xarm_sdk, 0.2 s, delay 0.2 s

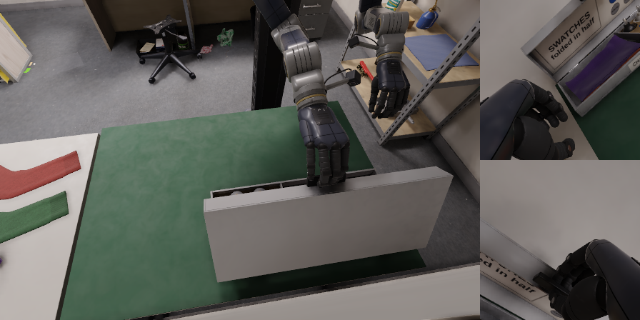R 701 -81 225, 53 2 -85, 85 3 53, 6, tips 16 40 121, 20 61 125, 4 61 124, -13 72 121, -28 61 109. L 468 172 133, 34 -6 -94, -92 19 -34, 23, tips 15 -28 124, 21 -66 125, 4 -66 125, -12 -66 122, -28 -68 109. Base. Camera 902 -284 638, -53 6 -84, 13 99 -1
right.set_servo_cartesian([701.3, -81.3, 225.4, 148.1, 0.2, 92.2])
right.set_gripper_position(56)
right.move_thumb(16.2, 39.8, 121.5)
right.move_index(20.5, 60.8, 124.7)
right.move_middle(4.3, 61.4, 124.1)
right.move_ring(-12.6, 71.6, 121.1)
right.move_little(-27.6, 60.9, 108.9)
left.set_servo_cartesian([468.2, 171.5, 132.5, -160.0, 0.2, -101.4])
left.set_gripper_position(206)
left.move_thumb(15.2, -27.9, 124.2)
left.move_index(20.7, -66.0, 125.0)
left.move_middle(4.1, -66.2, 125.1)
left.move_ring(-12.4, -66.1, 121.5)
left.move_little(-28.0, -68.1, 109.3)
base.move(0.0, 0.0, 0.0)

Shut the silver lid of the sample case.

right.set_servo_cartesian([669.5, -81.8, 201.8, 138.9, 0.1, 92.2])
right.set_gripper_position(0)
right.move_thumb(16.2, 42.9, 121.3)
right.move_index(20.5, 56.7, 123.8)
right.move_middle(4.3, 60.0, 124.2)
right.move_ring(-12.6, 72.0, 121.1)
right.move_little(-27.6, 59.2, 108.9)
left.set_servo_cartesian([468.3, 171.4, 132.6, -160.0, 0.2, -101.4])
left.set_gripper_position(205)
left.move_thumb(15.0, -27.5, 124.3)
left.move_index(20.7, -66.6, 125.0)
left.move_middle(4.1, -66.6, 125.4)
left.move_ring(-12.1, -66.3, 121.8)
left.move_little(-28.8, -67.4, 110.1)
base.move(0.0, -0.2, 0.0)
